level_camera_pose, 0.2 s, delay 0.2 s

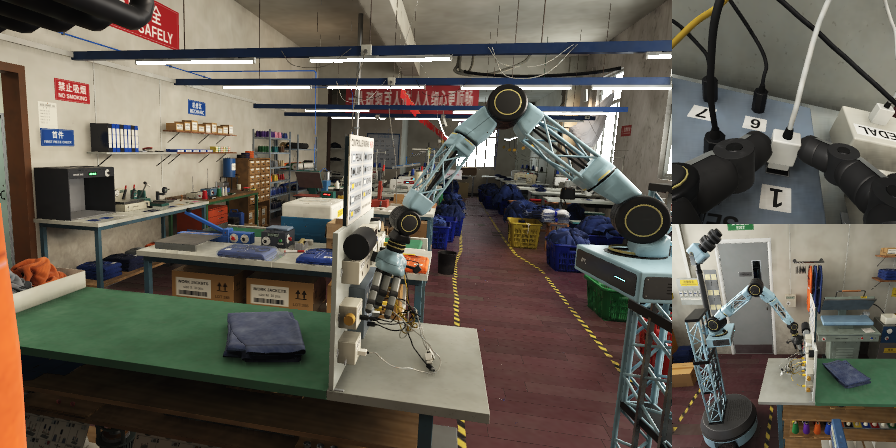R 149 483 1507, -27 96 2, -4 1 -100, 17, tips 0 -21 176, 30 94 176, 0 20 177, -30 94 177. Base. Camera 702, 0 15 99, 100 -3 0
R537621627473596502496501400017t500500500i500500500m500500500r500500500 B500500500

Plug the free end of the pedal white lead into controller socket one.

R535621627473596502496501400002t500510497m500484494
